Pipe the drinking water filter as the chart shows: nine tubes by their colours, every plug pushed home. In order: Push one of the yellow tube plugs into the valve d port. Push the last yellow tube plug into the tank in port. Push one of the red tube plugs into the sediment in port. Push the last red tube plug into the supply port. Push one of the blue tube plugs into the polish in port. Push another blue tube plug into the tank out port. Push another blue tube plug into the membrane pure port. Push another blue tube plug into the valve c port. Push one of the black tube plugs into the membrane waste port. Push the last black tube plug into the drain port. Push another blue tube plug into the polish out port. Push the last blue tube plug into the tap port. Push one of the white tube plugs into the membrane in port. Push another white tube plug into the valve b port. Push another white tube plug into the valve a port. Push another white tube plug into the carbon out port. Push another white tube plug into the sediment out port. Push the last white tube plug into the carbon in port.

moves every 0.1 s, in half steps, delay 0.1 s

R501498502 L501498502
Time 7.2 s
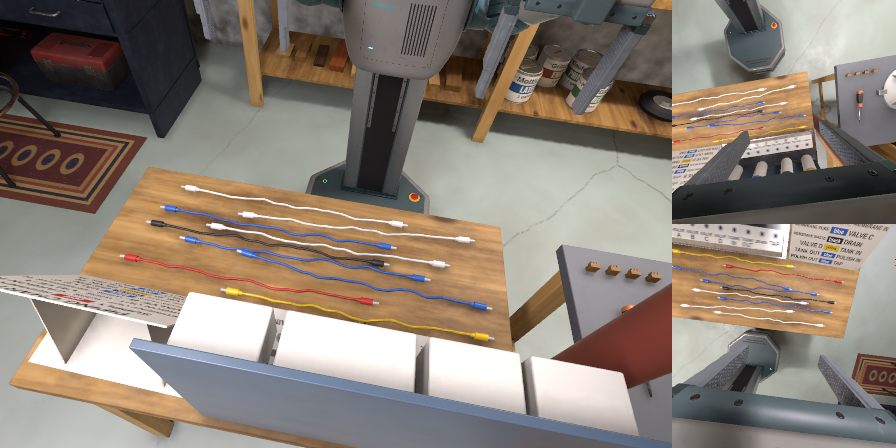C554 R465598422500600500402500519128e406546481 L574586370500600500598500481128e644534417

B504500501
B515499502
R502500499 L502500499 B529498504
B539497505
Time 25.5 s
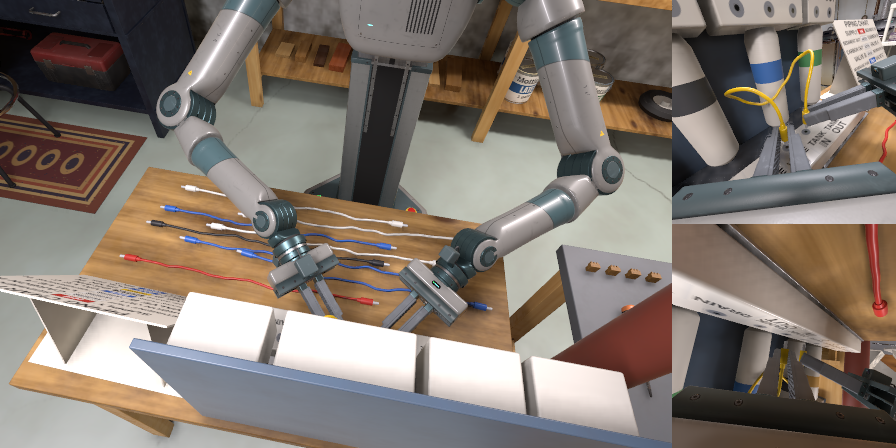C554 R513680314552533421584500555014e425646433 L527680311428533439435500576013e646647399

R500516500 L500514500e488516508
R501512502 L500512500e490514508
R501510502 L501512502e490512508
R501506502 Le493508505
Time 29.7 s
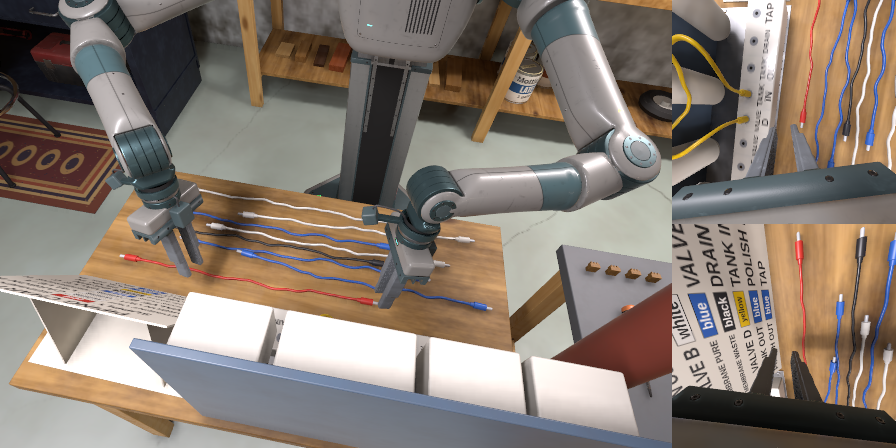C554 R433681353508598480541515590026e392601443 L533679337488598483492516598025e626614371

R355506559532478550500 L481514536515522446500
R359514557532478550500 L485522531513524447500
R367520555529480547500 L487530524514522449500
R391532544524484538500 L491538518511518460500
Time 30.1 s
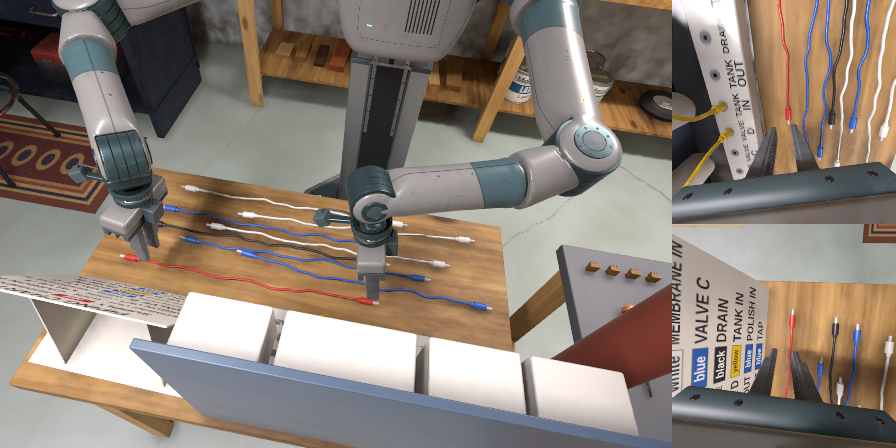C554 R408683363481598498524506597026e391597442 L529683343518598491510507599025e603607366

R418538533516490526500 L496542512507512472500
R454530520510494516500 L500532506
L503518503500502494500
R497500503
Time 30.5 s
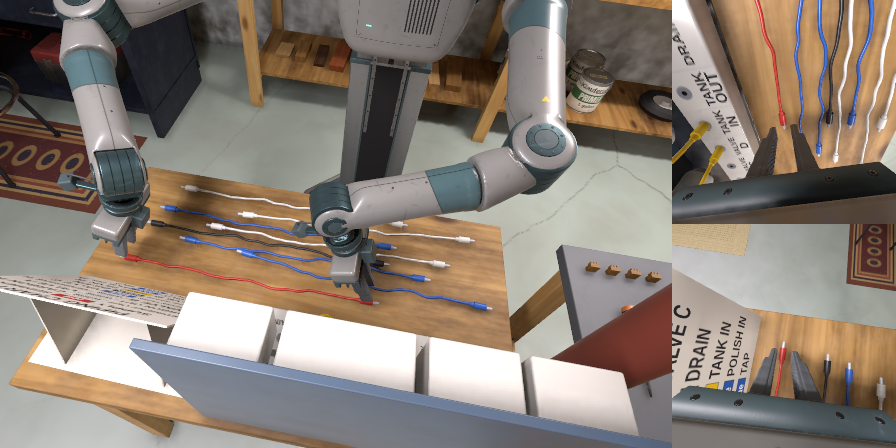C554 R395689369467594506518500598026e392598442 L528689345534594494518500598025e587608368

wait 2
L501498502
hold
R504496501
hold
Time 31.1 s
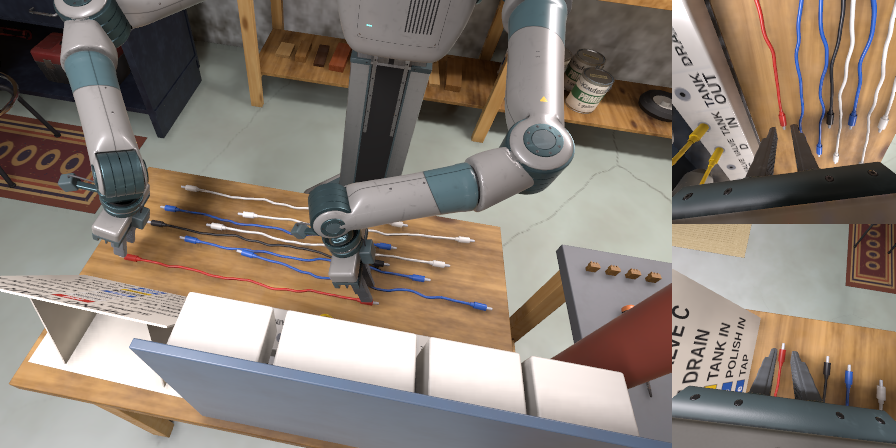C554 R394689369466594506518500598026e392598442 L528690345534594494518500598025e586609368

R504496501
hold
hold
R502528499498500501500 L504526501
R501554497 L506552498501498502500
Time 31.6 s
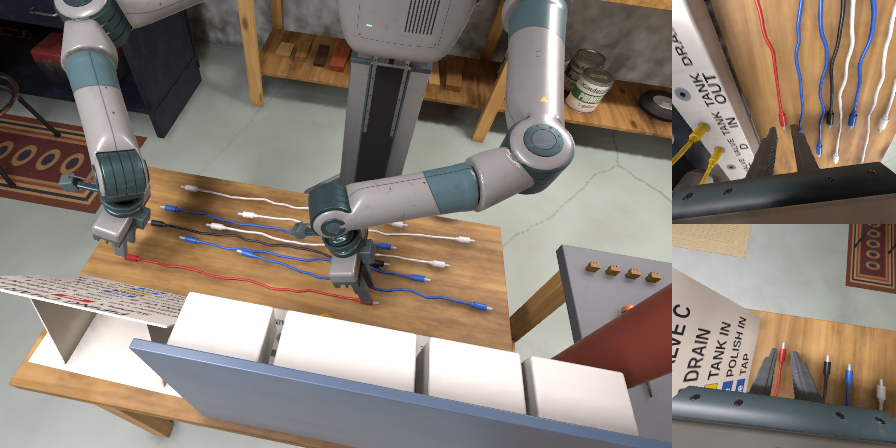C554 R395689369466594506518500598026e392598441 L528690345534594494518500598025e587609368

R502562499 L506560498
R502546499 L504546499
R503526501 L503528501
R503514501 L501516504
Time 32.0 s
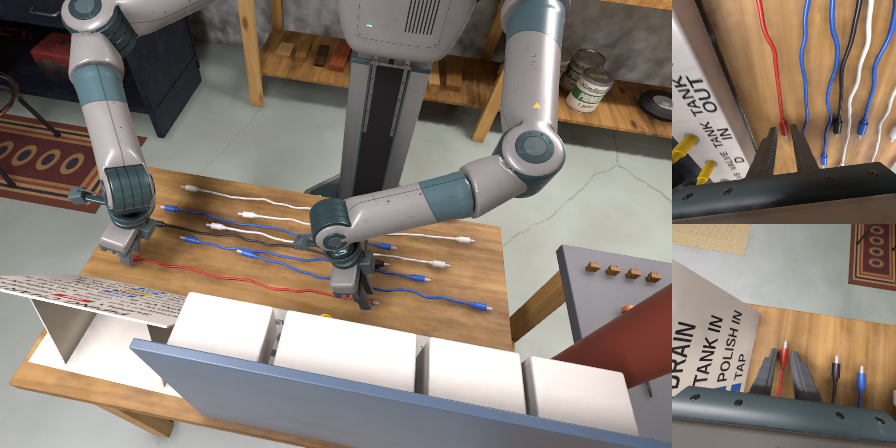C554 R395698368466594506518500598026e394603440 L529698344534594495517500599025e586613370

R503506501 L501506502
hold
hold
R501498502500498500474 L503498501500500500474
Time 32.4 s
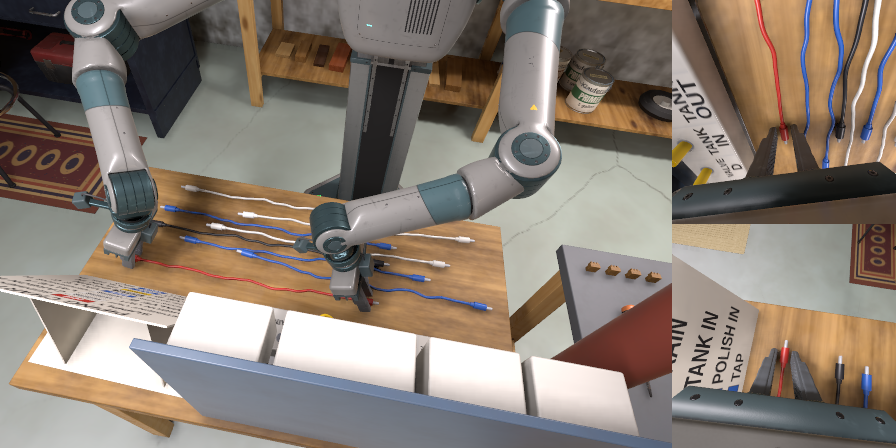C554 R395701368466594506518500598026e395604440 L528701344533594494517500599025e585615370

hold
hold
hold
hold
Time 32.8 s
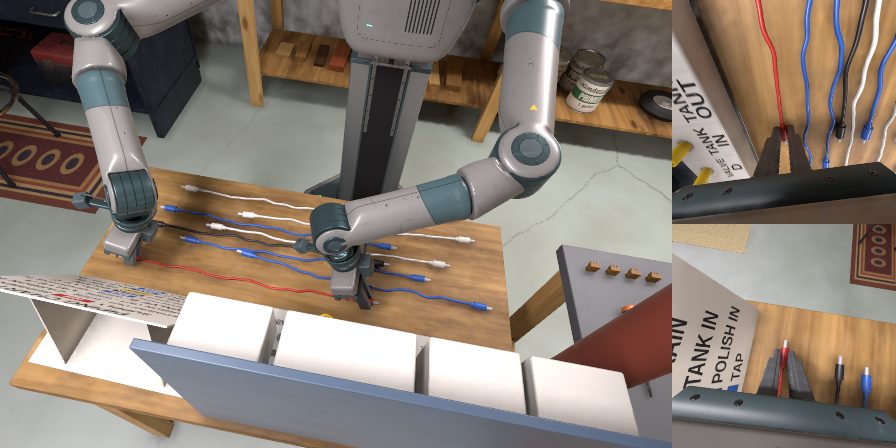C554 R395701368466594506517500599013e395604440 L528701344534594494517500599013e585615370

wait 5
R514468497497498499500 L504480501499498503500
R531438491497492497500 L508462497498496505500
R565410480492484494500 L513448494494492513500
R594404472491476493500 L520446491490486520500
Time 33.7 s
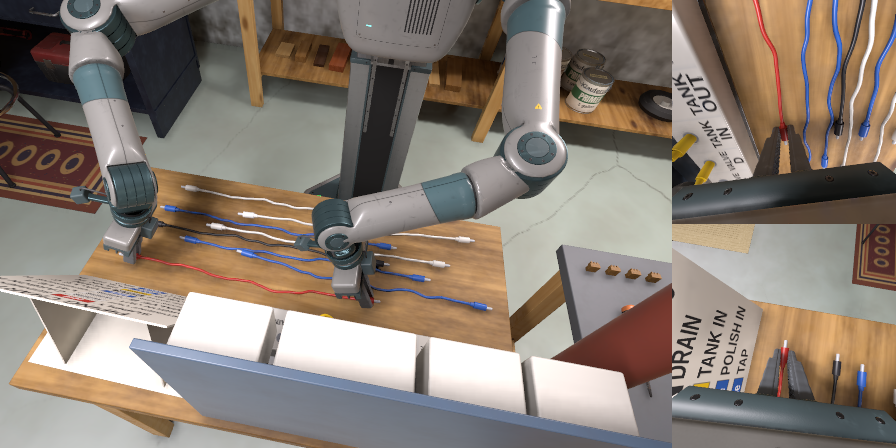C554 R398695367467594503514502599013e394602441 L529697344532595494515501599014e587613370

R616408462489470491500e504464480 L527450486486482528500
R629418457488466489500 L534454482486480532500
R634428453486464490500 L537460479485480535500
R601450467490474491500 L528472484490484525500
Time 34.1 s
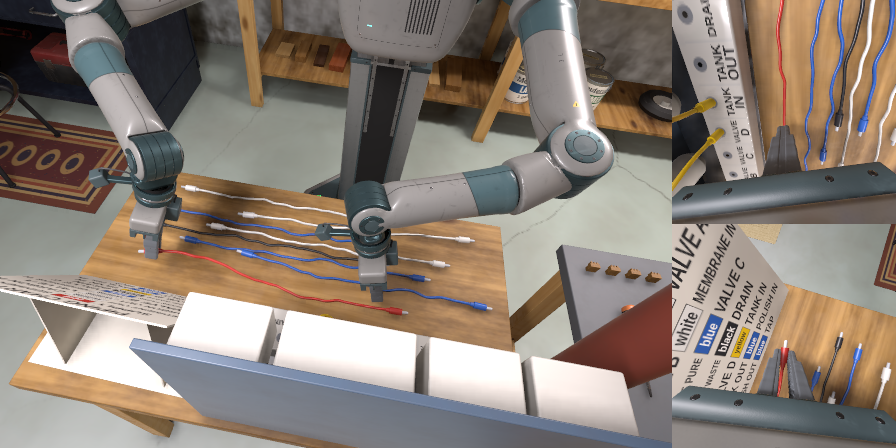C554 R417680360472596490496509600013e393596438 L533689341517598489504511599000e602610367

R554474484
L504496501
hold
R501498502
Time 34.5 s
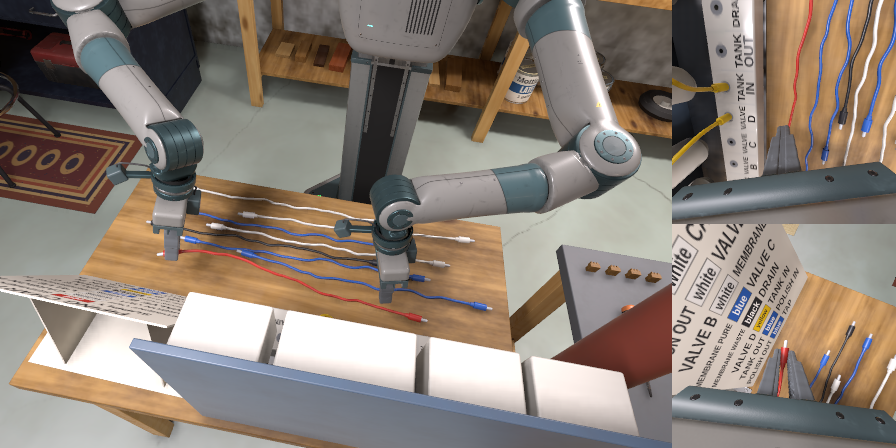C554 R427675356477596485488512598013e395594435 L536686339509599486498514599000e612609367

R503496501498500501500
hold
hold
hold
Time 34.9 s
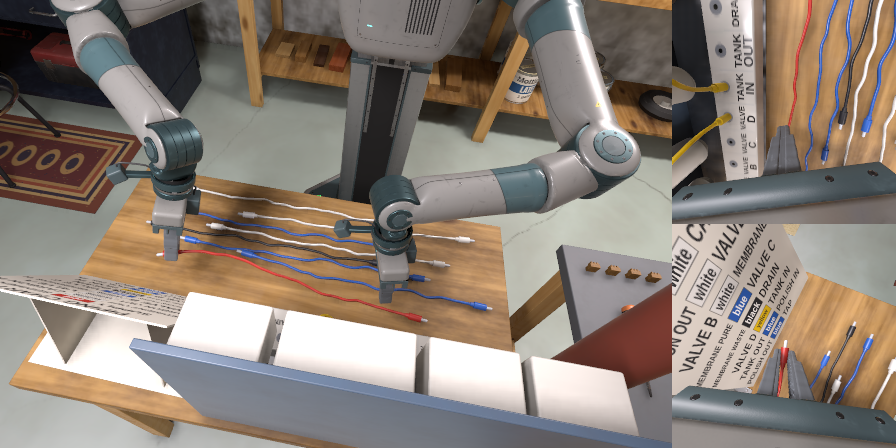C554 R427675356476596484488513598013e395594435 L536686339509599486498514599000e612609367

L501498502500500500526
hold
hold
hold
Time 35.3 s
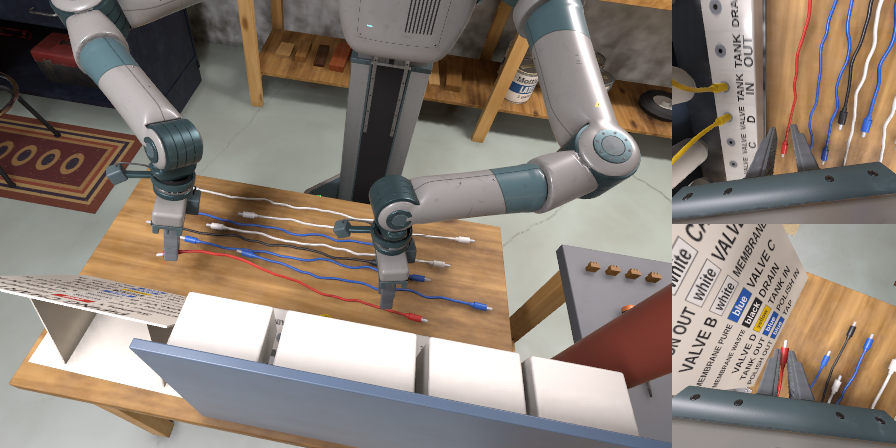C554 R427675356476596484488513598013e395594436 L536686339510599486498514599026e612609367

L504498501
L511500500501504497500
L518502498502508493500
L532504495506514487500
L544504493506520481500
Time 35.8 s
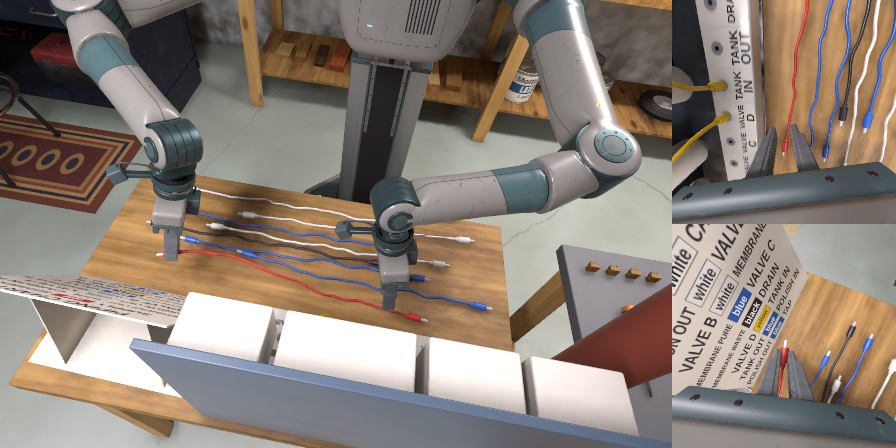C554 R427675356476596484488513598013e395594436 L538687339512598487501513599026e612609367

L554506492509526478500
L560508490510528475500
L560508490510528475500
L554506492509524476500
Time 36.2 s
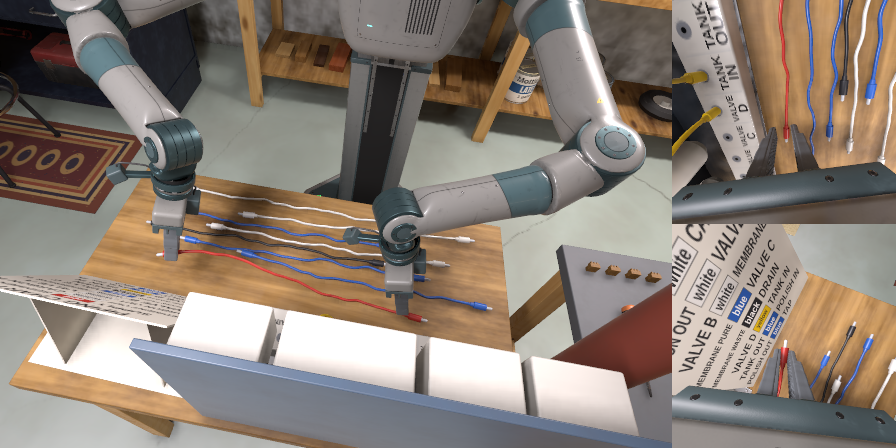C554 R427675356476596484488513598013e395594436 L547688337523597489517507598026e612607367

L542504492506520481500
L528502496504514488500
L516500499
L509500501501502497500
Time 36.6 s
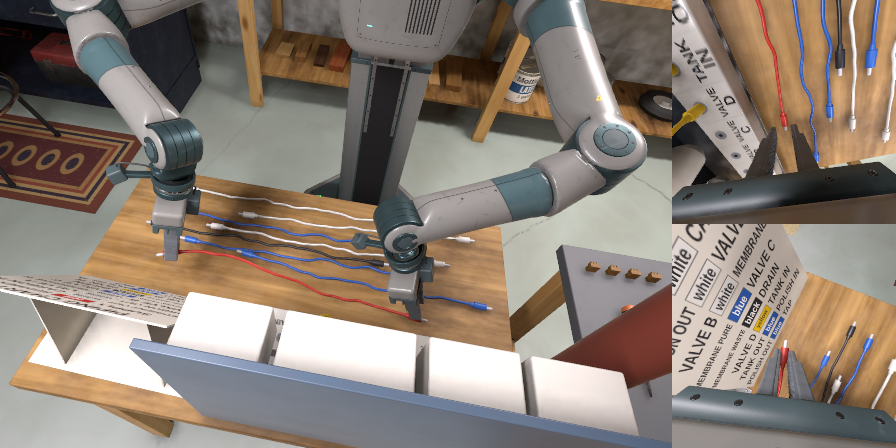C554 R427675356476596484488513598013e395594436 L553689335532594490529500596026e611605366

hold
hold
L501498502
hold
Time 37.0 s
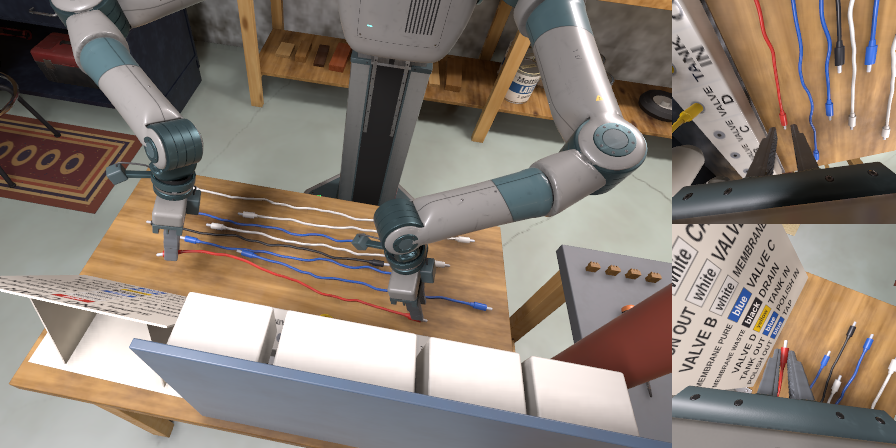C554 R427675356476596484488513598013e395594436 L554690335533594490529500596026e611605366

hold
L503526501500498500500
L503552501498496501500
L503562503
L503546501
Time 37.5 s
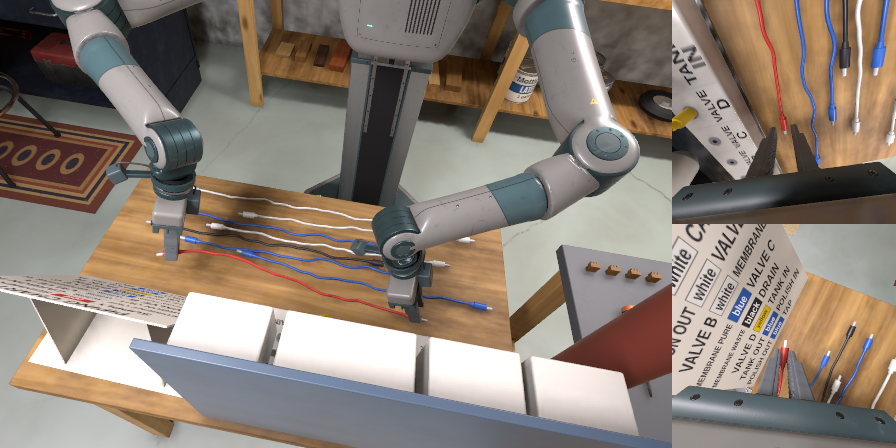C554 R427675356476596484488513598013e395594436 L554695335533594490528500596026e610607367

L503528501
L503514501500500500500
L503506501
hold
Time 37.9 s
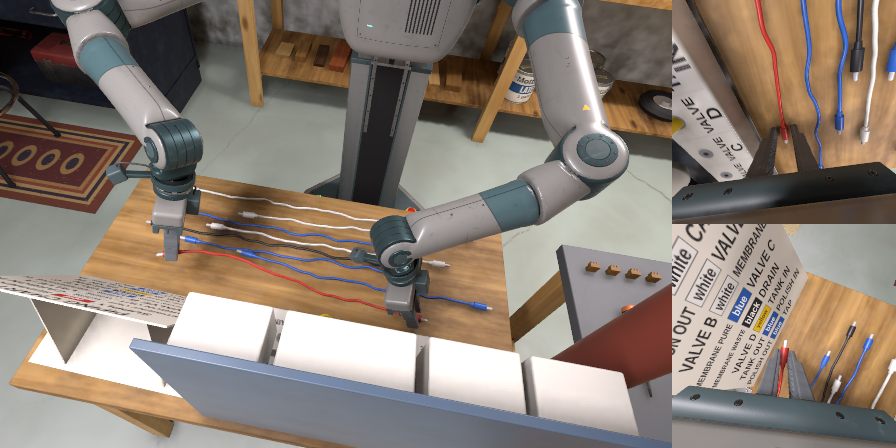C554 R427675356476596484488513598014e395594436 L554700335533594490528500596026e609611368

hold
L501498502500500500474
hold
hold
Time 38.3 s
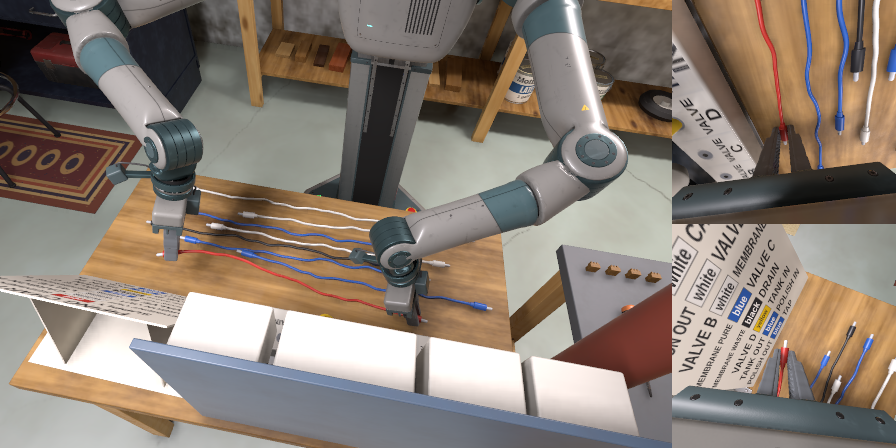C554 R427675356476596484488513598014e395594436 L554701335533594491528500596013e609611368

hold
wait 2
R523472494497496499500 L504478501498496505500
R549450487497492499500 L506456500495492510500
R586432474494484496500 L509444497491486522500
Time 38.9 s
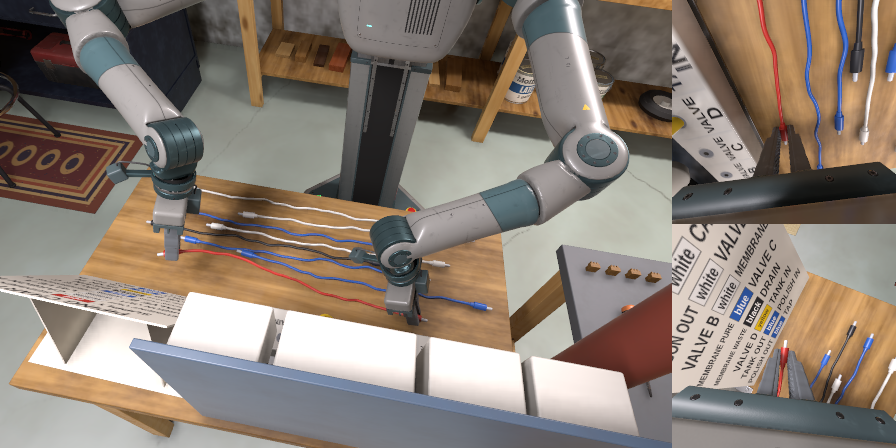C554 R428673356477596483487514598014e395594435 L554699335532594490526501596013e609611368

R615432464492478494500 L515446495488480532500
R635438457489472491500 L522454490486476539500
R647444453488468489500 L526458489483474542500
R649448454488466489500 L530464488483472542500
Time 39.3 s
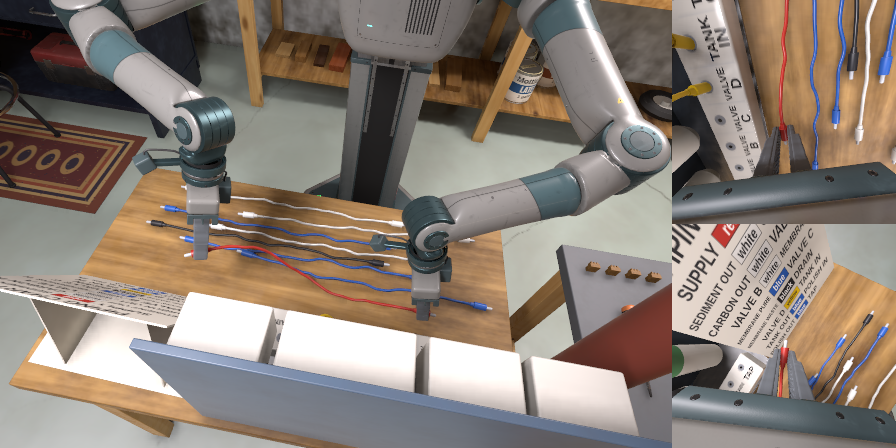C554 R448662349483596476474519595014e399591428 L557690334515598486514512598013e623607368

R651452454486466490500e557492433 L533466484483472542500
R651456454486468490500e560492435 L536468483483472542500
R651458452486468490500e564494435 L538472481481472543500
R652460451485468488500e573500435 L536472483482472545500
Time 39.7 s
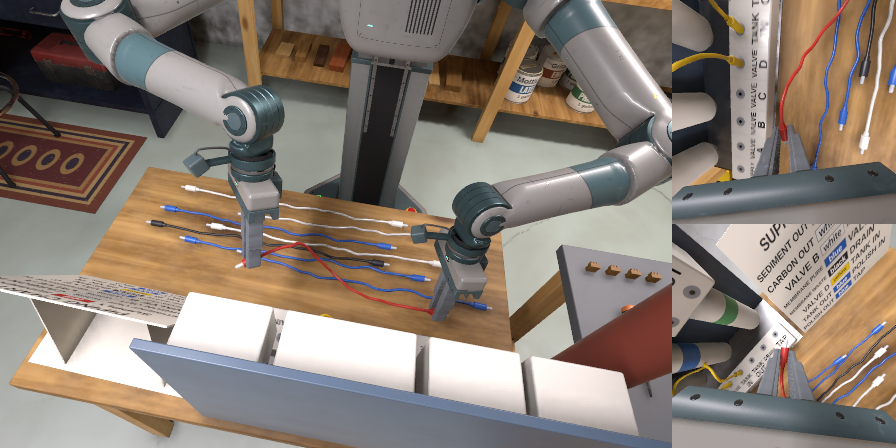C554 R474654340494594466457528586014e409590416 L562684331494597476492523597013e643607374

R651462452486466490500e572498439 L536472481482472545500
R651464454485466488500 L535472479483474544500
R651464454485466488500 L534474476483474542500
R651466454485468488500 L533478472481474543500
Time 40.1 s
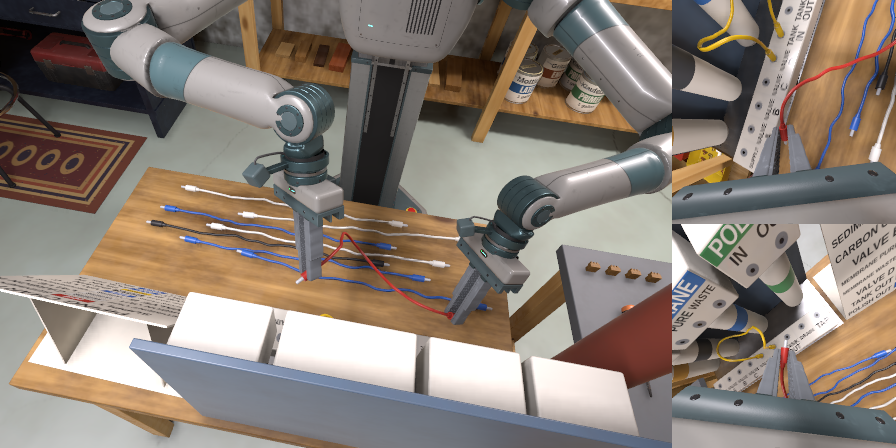C554 R501648331508591459443538573014e421589405 L568680327474589464469528591013e661610385

R653466453486468490500 L531484468481472543500
R651464452486468490500 L531488468481472543500
R650460450486468490500 L531492466481472543500
R645458449485468488500 L530492464481472543500
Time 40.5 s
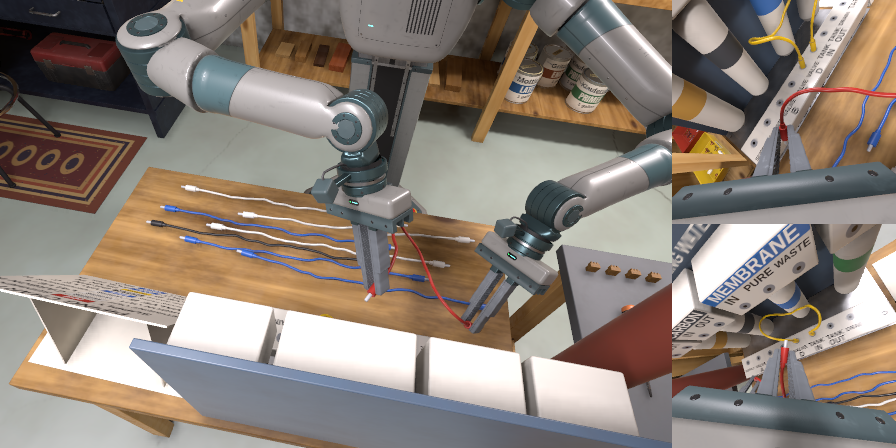C554 R527642322521587455432546557014e437589395 L574678321460576449447526581013e673614396

R645454448485466488500 L530494464481472543500
R642456446485466488500 L529496462481472543500
R643458444485468488500 L525496464481472543500
R645462441485468488500 L525498464481472543500e489602572
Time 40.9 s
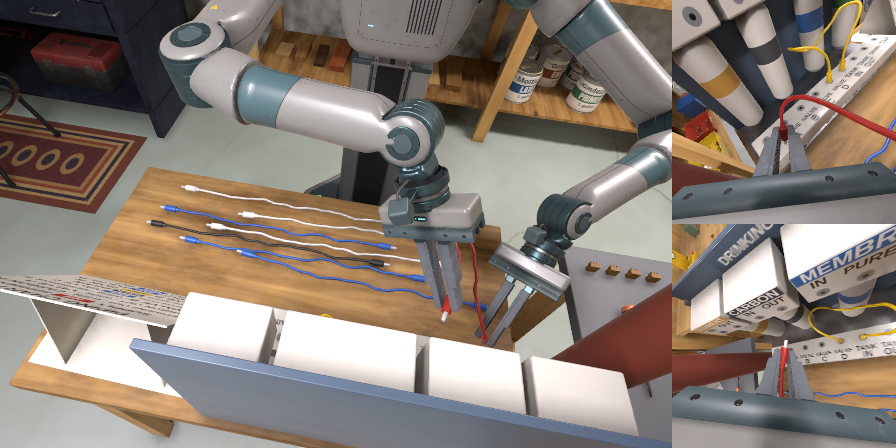C554 R553635312536582455426554539014e454588388 L579677314452559435429518568013e679622407

R643468442483468489500 L523500462481472543500e470622578
R635478443486472490500 L525504462482474538500e452634580
R621492447487476492500 L525506462484476533500e438624572
R590508456492484494500 L521510463488482521500e441596548
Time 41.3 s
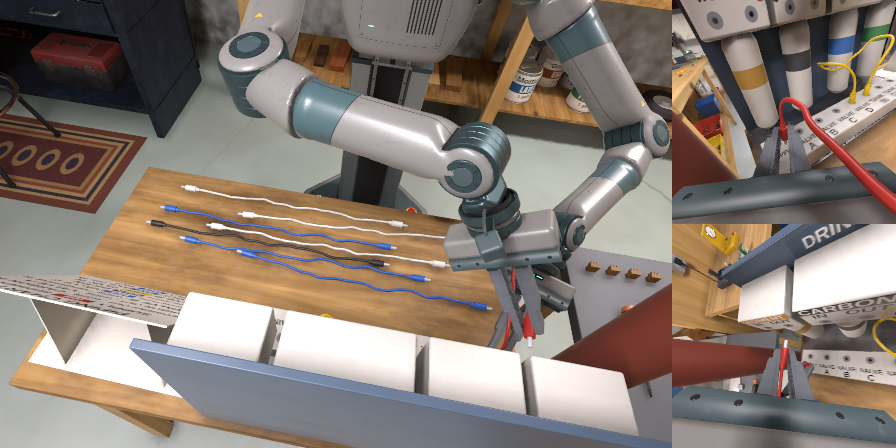C554 R578630301549576457423561520014e476588384 L584677307451539422417504555013e676639419

R558522467494492496500 L513514466493490511500e450562522
R527520480 L504510475
R508512493497500499500 L500504487498498501500
R498502501
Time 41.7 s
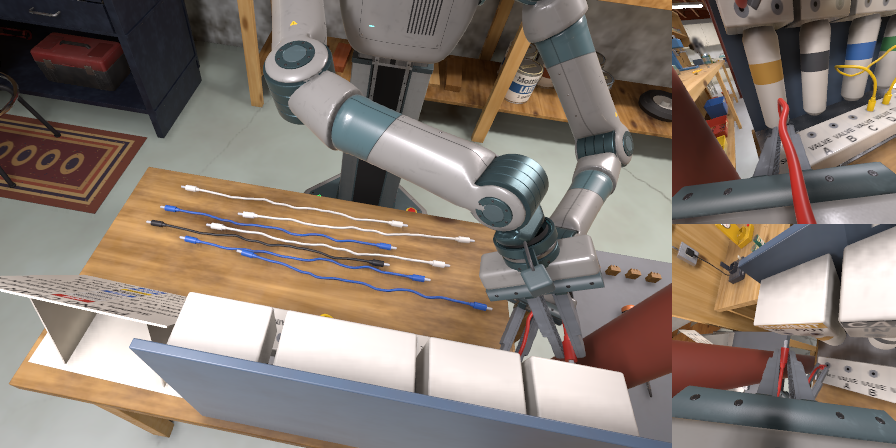C554 R589634295553573458424563514014e492590384 L586680301453533418413500550013e668652425

hold
hold
hold
hold
R495498504 L494496502
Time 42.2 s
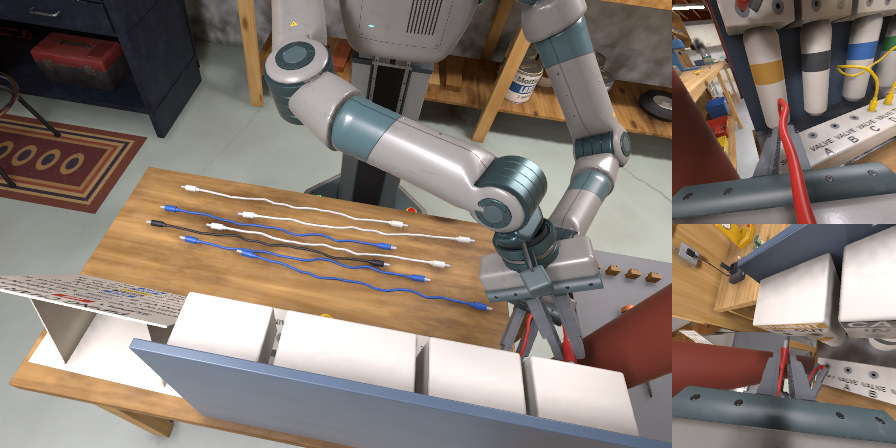C554 R589634295553573457424563514014e492590384 L586680301453532418413500550013e667653426

hold
hold
L497496503
R497496503
hold
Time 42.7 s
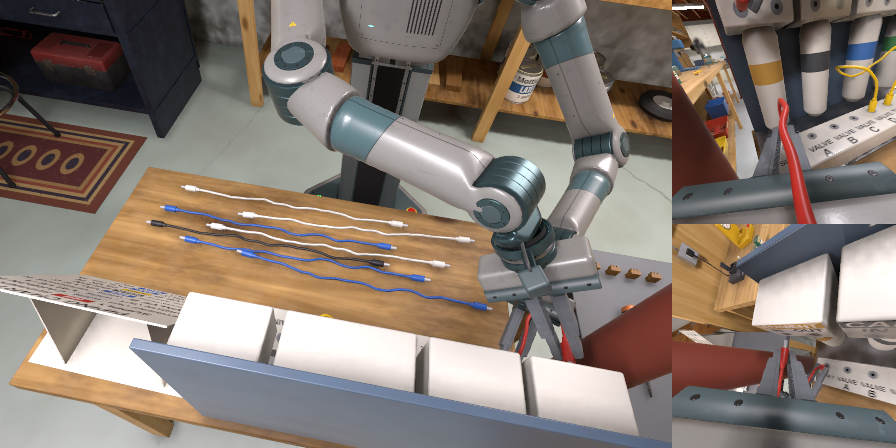C554 R589634295553573457424563514014e492590384 L586680301453532418413500550013e667653425

hold
R495496498 L496504501502500499500
R494496489497500499500 L496510499
R493496486 L496514499e488506496
R495496487 L497512499e485510501
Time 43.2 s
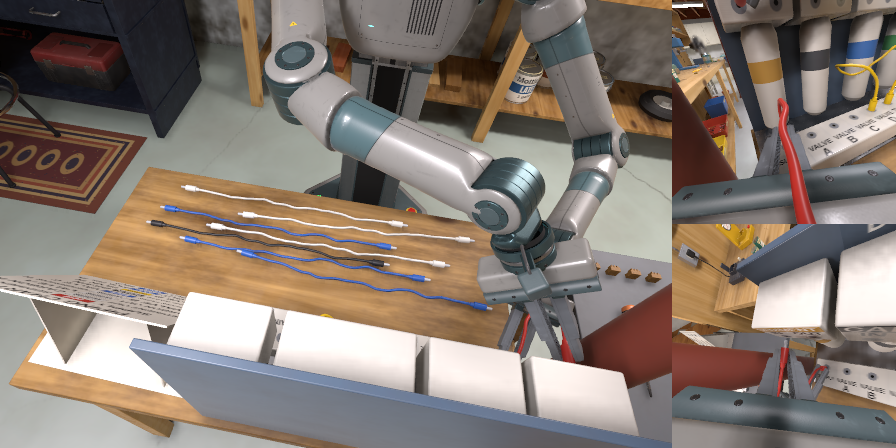C554 R588634294553573457424564513014e492590384 L585681301453533418413500550013e667653425

R496496489 L499512503500502500500e486512503
R497496491500500500500 L499510503e489512504
hold
hold
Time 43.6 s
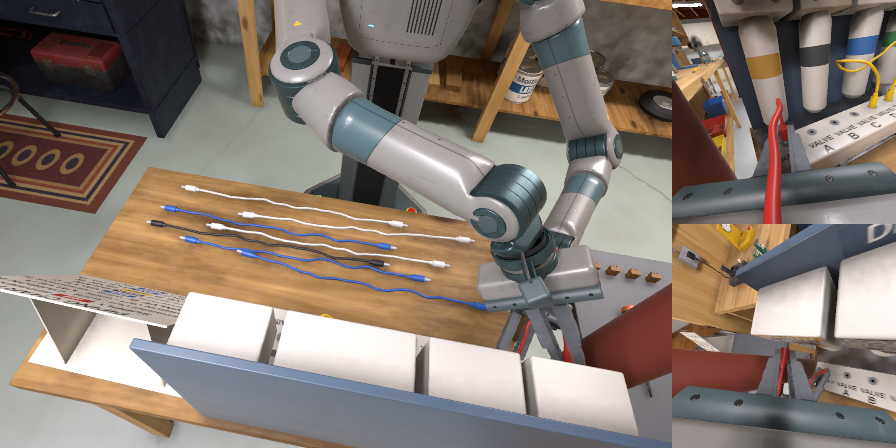C554 R588634292554573457424564513014e494590384 L585683300452533418414500550013e665655426

hold
hold
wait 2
R495498493 L499508503502500499500
R494498487496502499500 L499514503504500499500
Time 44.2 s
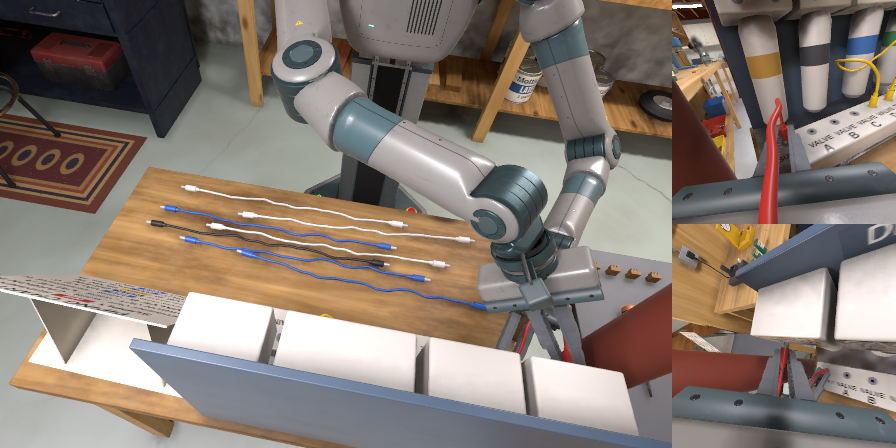C554 R588634292553573457424564513014e495590384 L585683300452533418414500550013e664656427

R493496481 L499520503e489508500
R492496477496504499500 L499524503505500496500e485512501
R491496475 L499528504507500495500e484512501
R493496473494504500500 L499532504
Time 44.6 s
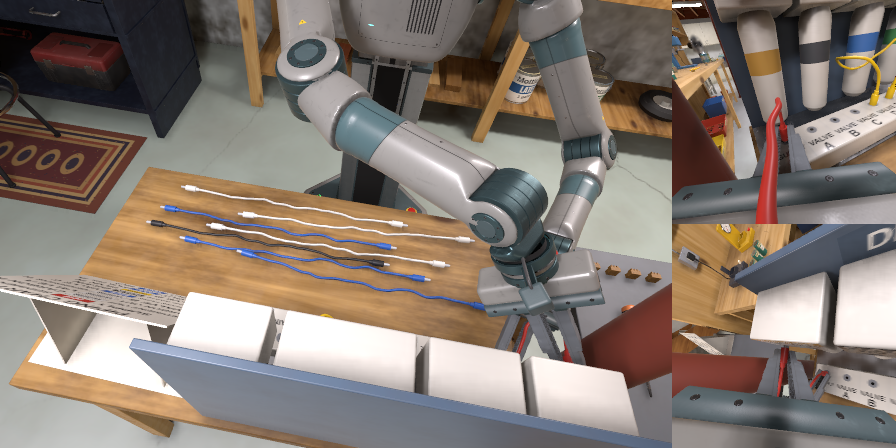C554 R588634290554573457424564513014e496590384 L585685300453533418414500550013e663657427

R492496477 L499532504
hold
R493496481494504500500
hold
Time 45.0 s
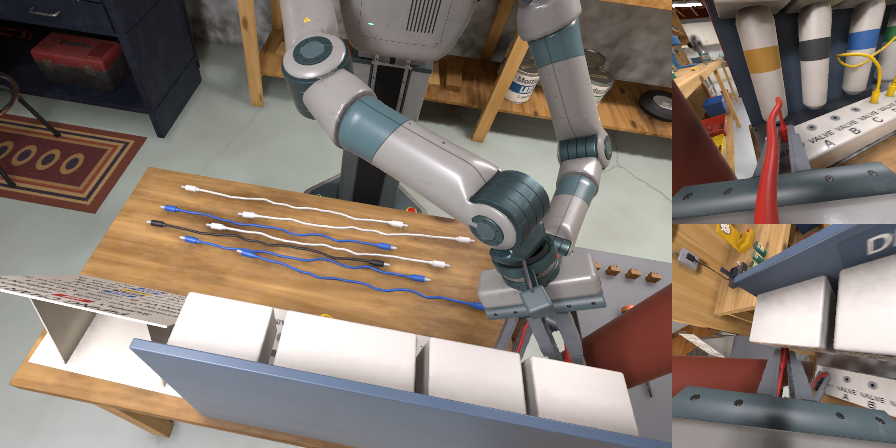C554 R587634289553573457424564513014e499589384 L585686300453533418413500550013e661659428

hold
R495496493497502499500 L499510504506500498500
R496496501499500498512 L499500503502500499512
R497496503500498500500 L499498503e496508506
R499498509500498500500 L496492501500500500500e494506502
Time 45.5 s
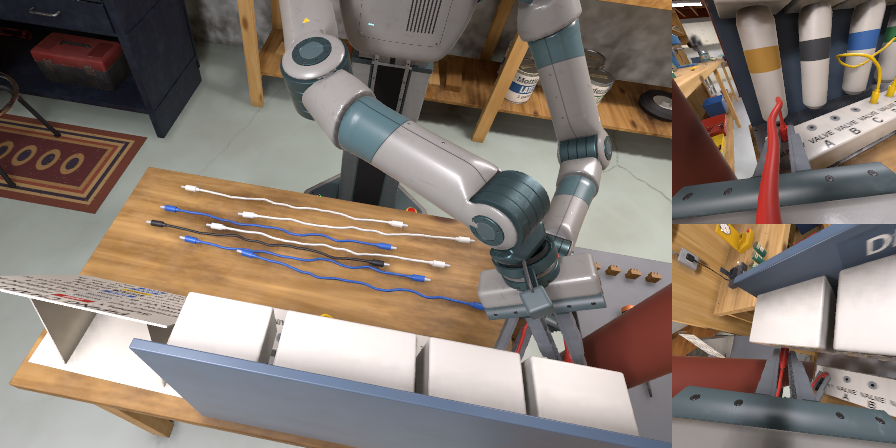C554 R587634288553573457424564514026e498589384 L585687301453533419413500550023e661659428

hold
R493492511 L500492506
R476484521500504500500 L514488521500508500500
R455478535503506501500 L526484538500518500500
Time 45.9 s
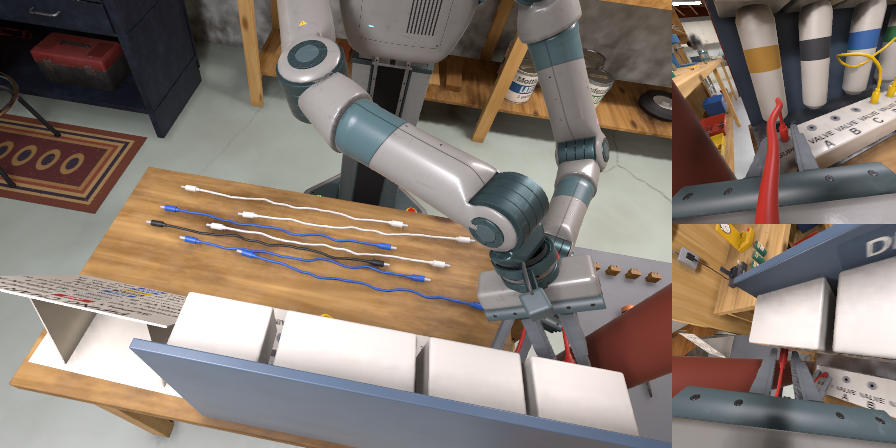C554 R587634289554573457424564513026e496589384 L585686300453533419413500550025e661660429

R443482543503510503500 L534482543500522500500
R443494543506514504500 L532488542500522500500
R444502541508516504500 L528492539500522500500
R445506538508516504500 L528490537500522500500
